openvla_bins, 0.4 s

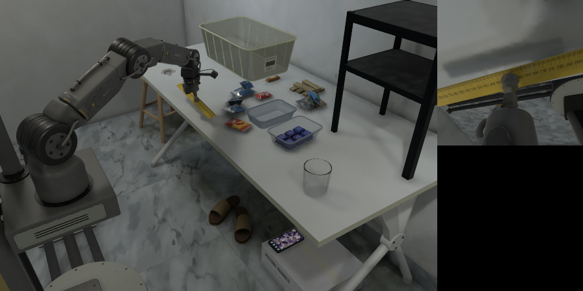R -91 -185 1572, 13 75 65, 41 56 -72, 0. Base. Camera 762, -5 -83 -55

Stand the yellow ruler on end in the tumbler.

130 118 118 133 130 127 0 128 128 128
